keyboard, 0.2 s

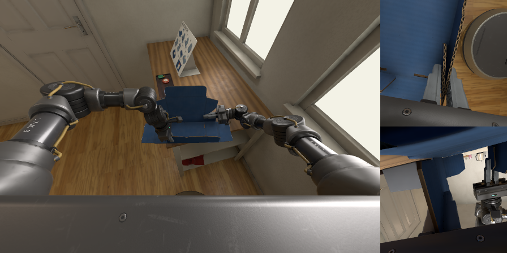R 91 602 484, -99 13 -2, 2 1 -100, 3. L -102 618 336, 21 98 0, 1 -1 -100, 9. Base. Head 0 56. Camera 1467, 0 83 56, 100 0 0

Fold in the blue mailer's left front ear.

R> x3 L> x3
